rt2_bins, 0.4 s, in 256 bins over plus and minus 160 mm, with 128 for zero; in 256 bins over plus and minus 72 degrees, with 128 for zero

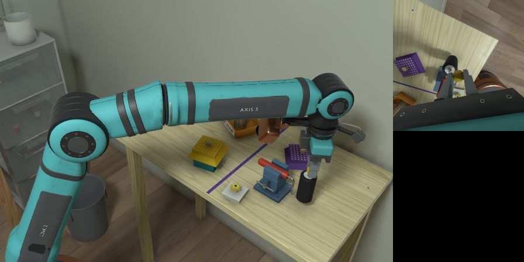R 786 -328 170, -1 0 -100, -65 -76 1, 23. Camera 120 -799 902, 43 65 -62, 83 -56 -1

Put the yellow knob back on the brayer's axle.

0 136 136 118 127 128 129 219
